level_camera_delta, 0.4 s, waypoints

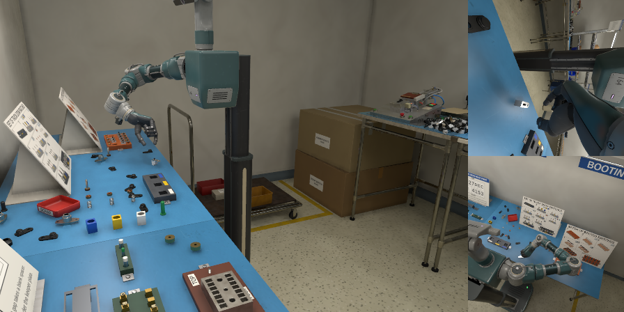R -350 393 1417, 32 72 -62, 89 1 46, 16, tips 15 25 124, 15 69 125, 6 43 74, -10 40 66, -21 39 59. Base. Camera 1389, 0 30 95, 100 -1 0

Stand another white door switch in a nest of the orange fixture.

R492509490547466535501t500500500i500499500m500500500r500500500l500500500 B500500500
